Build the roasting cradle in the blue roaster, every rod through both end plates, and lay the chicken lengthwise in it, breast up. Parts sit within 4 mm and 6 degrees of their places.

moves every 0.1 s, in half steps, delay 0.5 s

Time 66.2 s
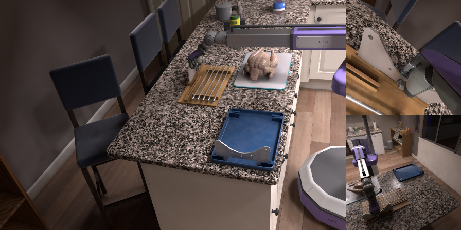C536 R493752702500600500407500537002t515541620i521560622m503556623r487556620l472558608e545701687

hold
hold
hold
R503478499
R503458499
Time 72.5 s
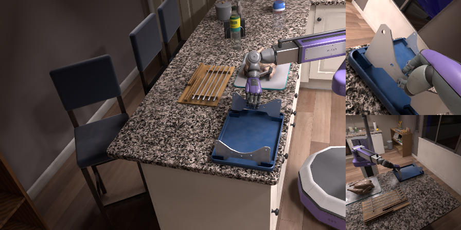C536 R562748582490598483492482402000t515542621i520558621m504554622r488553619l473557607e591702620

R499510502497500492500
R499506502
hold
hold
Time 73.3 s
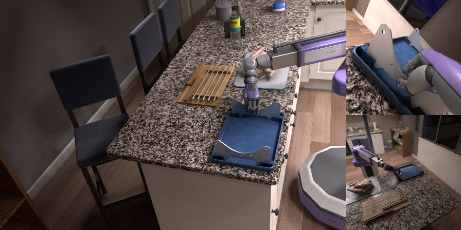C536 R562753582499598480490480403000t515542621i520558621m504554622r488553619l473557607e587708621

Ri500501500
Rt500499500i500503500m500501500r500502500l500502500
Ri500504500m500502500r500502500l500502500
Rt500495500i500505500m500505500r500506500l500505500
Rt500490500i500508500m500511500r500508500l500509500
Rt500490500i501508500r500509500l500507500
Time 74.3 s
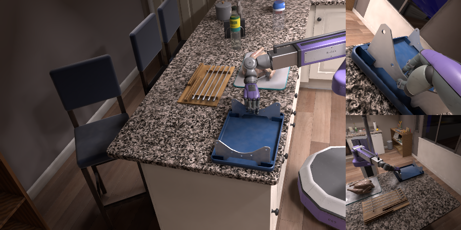C536 R562754582498598480490480403009t515537621i520564622m504559623r488559619l473561608e587708621

hold
Ri500497499
hold
Ri500498500
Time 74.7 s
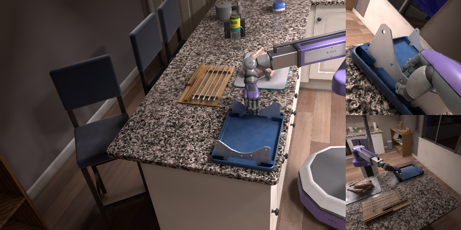C536 R562754582498598480490480403025t515529622i521572623m504567623r488566620l473568608e587708621

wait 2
R502484501
R502466501
R502448501
R502436501
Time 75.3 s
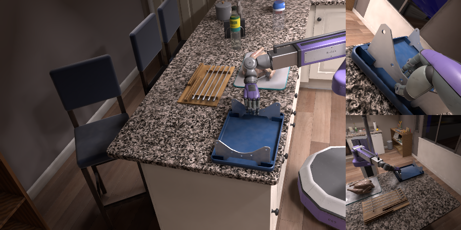C536 R562754582498598480490480403024t515528622i521568623m504567623r488567620l473569608e587708621

R502422501
R502414501
R502426501
R502452501
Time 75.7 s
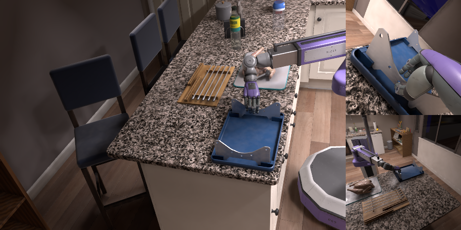C536 R562748582498598480490480403024t515528622i521567623m504567623r488567620l473569608e587704621

R502480501
hold
hold
hold
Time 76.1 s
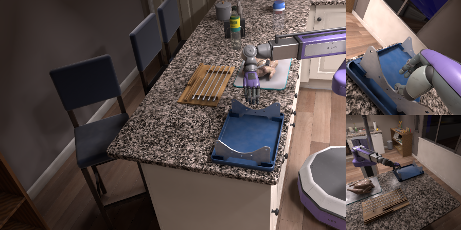C536 R562735582498598480490480403024t515528622i521567623m504567623r488567620l473569608e587694621

hold
hold
R501500503
hold
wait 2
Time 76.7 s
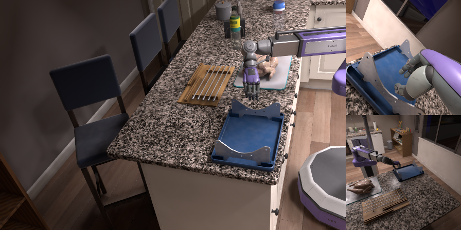C536 R562731582499598480490480403024t515528622i521567623m504567623r488567620l473569608e587689621

hold
Rt500496501i500505501m500502501r500499500
Rt499484502i501517500m501512502r500493497l500496500
Rt499472502i502528498m501525502r502476484l504482494
Rt500469500i502528496m502532500r503470472l508469479
Rt501477498i502519496m502525498r500477469l507473469
Rr501488476l505484474
Rr501495487l503494483
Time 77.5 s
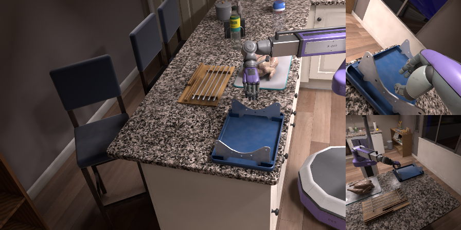C536 R562731582499598480490480403026t515528622i521569623m504567623r488567620l473569608e587690621

Rr501498494l502499493
R501498503500502500500t500501500i500498501m500499500r501499497l502499495
R495498511500506500500t500505500i500495502m500495500
R486498522501514498500t500508500i500492502m500492500
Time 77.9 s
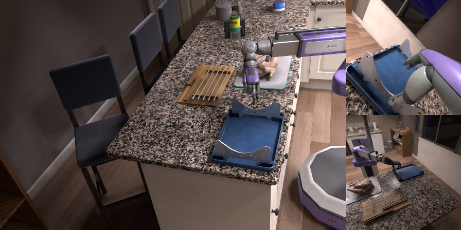C536 R562731582498598480490480403090t515495624i523600620m506600624r489536592l479539589e587690621

R475498539502524496500t500510499i500491502m500490500r500500499
R466498552502532496500t500510500i500491502m500489500
R459496562502536496500t500510500i500492502m500489500
R456496563502538496500t500511500i500492501m500489500
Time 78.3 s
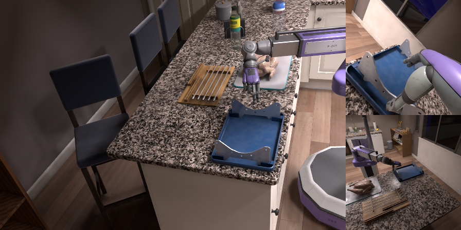C536 R561731582498598480489480403093t515491622i524602620m506604623r491532579l481533572e587690622

R455498565504540497500t499509500i500491500m500489500
R455498565504540497500t499507500i500490500m500489500
R454498567504540497500t500505500i500490500m500489500
R455496565504540497500t500506500i500490500m500489500
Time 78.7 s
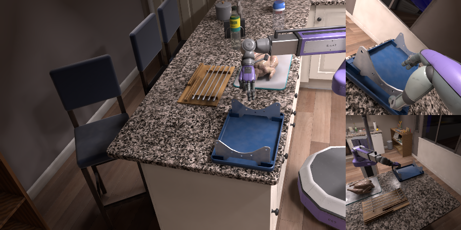C536 R557731589498598481476481405076t515502622i524592622m506593623r492531578l482532571e586689626

R455498565505542496500t500507500i500490500m500489500
R455498565505540496500t500507500i500490500m500494500
R455500565504540497500t500507500m500495500
R455502565504540497500t500508500i500494500m500496500
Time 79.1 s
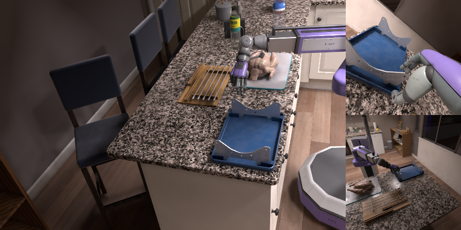C536 R547731602496599484449484416049t515514622i524579623m506577623r492531578l482532571e585688636

R456504563504540497500t500510500
R454506564504542497500t500506500
R456508563504540497500t500501500
R456510563505540496500t500502500
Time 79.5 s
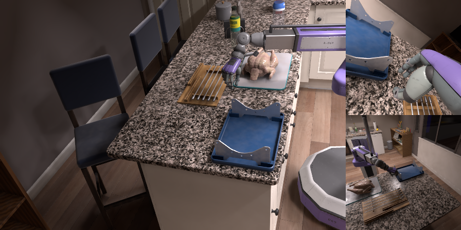C536 R537731615495599487428488432029t515522622i524566623m506566623r492531578l482532571e582687641

R456512563505540496500
R455514562504540497500
R456514563504540497500
R456514563504540497500
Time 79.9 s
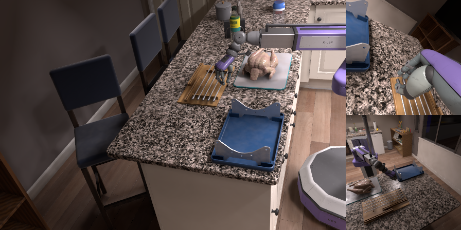C536 R528732627494599490412491454016t515531622i524562623m506562623r492531578l482532571e578688646

R456514563505540496500
R455516562505540496500
R455516562505542496500
R455516560504540497500
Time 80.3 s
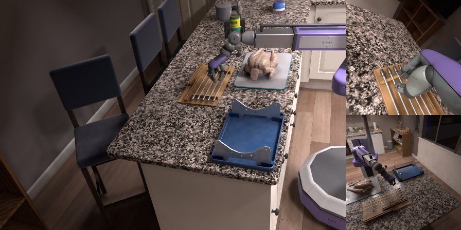C536 R520735638495600493403494476014t515532622i524562623m506562623r492531578l482532571e573689648

R458516559504540497500
R460514556504536497500
R468510544504530497500
R479506532504522497500
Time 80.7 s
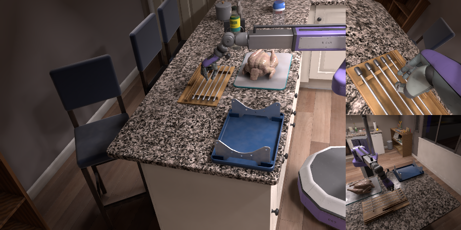C536 R510739652497600496400498506014t515533622i524562623m506562623r492531578l482532571e563691652

R491502518
hold
hold
hold
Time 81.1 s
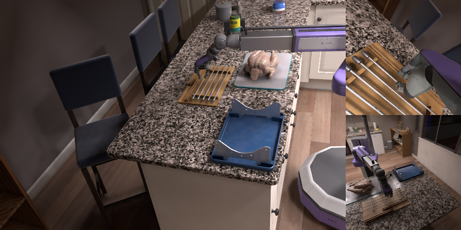C536 R502742662499600498404499528014t515533622i524562623m506562623r492531578l482532571e555693654

hold
hold
R503496499
hold
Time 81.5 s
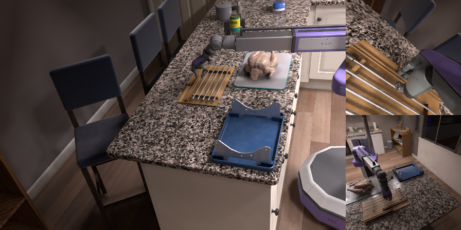C536 R499743667500600500407500537014t515533622i524562623m506562623r492531578l482532571e551693655

hold
R503516499
R503536499
R503552499
R504554502
R504548502
R504540502
R503522499
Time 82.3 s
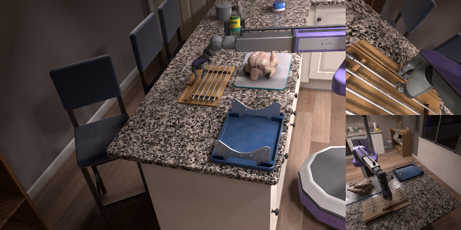C536 R499746666500600500407500537014t515533622i524562623m506562623r492531578l482532571e551696655

hold
hold
Rt500503500i500498500m500498500
Rt500506500i500495499m500494500
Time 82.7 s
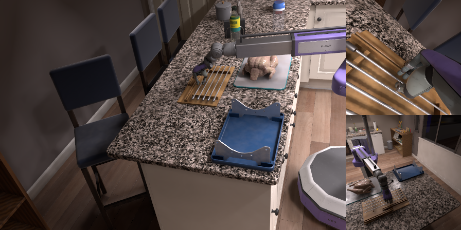C536 R499755666500600500407500537014t515533622i524562623m506562623r492531578l482532571e551703655

Ri500495499
Rt500506500i500495499m500494500
Rt500505500i500495499m500499500
Rt500502499i500499500m500498499
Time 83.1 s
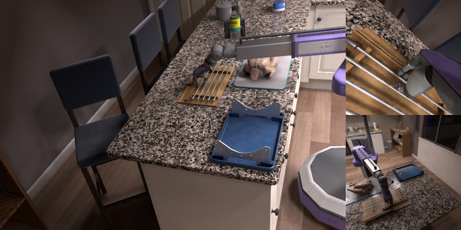C536 R499757666500600500407500537014t515533622i524562623m506562623r492531578l482532571e551706655

Rt500507496i499497499m500495497r500499497l501500498
Rr500499496l502499496
Ri499496499r500499496
Rt501507498r500499496l501499496
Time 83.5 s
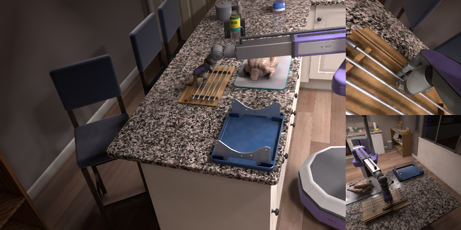C536 R499757666500600500407500537003t515538623i524556622m506557624r492531578l482532571e551706655

Rr500499496l501500497
Rr500499496l501500497
Rr500499496l501500497
hold
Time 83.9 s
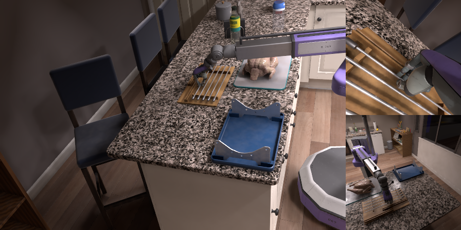C536 R499757666500600500407500537002t515539622i524556622m507556623r492531576l482531568e551706655

hold
Rr500500497
hold
hold
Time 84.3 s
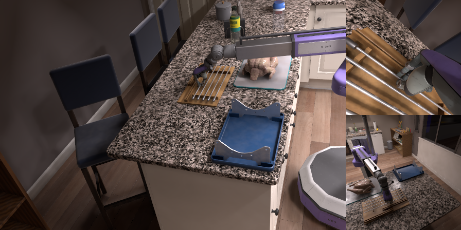C536 R499757666500600500407500537002t515539622i524556622m507556623r492529571l483531563e551706655

R502480501
R502464501
R504448500
R504440500
R503426499
R503418499
R510408489
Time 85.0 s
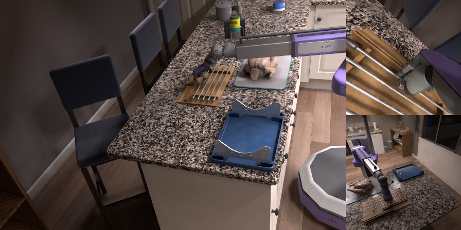C536 R499756666500600500407500537002t515539622i524556621m507556623r492529569l483531561e551705655

R519406476501500503500
R536420449502500505500
R551442427503500506500
R562462410503500506500
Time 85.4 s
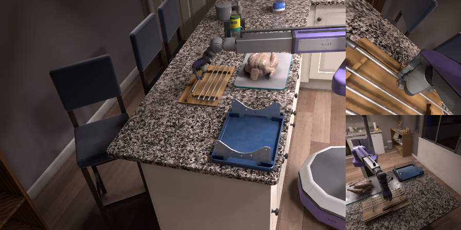C536 R499742666500600500407500537002t515539622i524556621m507556623r492529569l483531561e551692655

R565472405503500506500
R565476405503500508500
R565478405503500508500
R565478405501498507500
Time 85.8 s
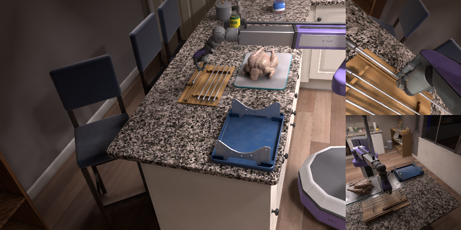C536 R503728660498600501407498537002t515539622i524556621m507556623r492529568l483531561e555682651

R565478405502498505500
R564478407503500506500
R565478405503500508500
R565478405503500508500
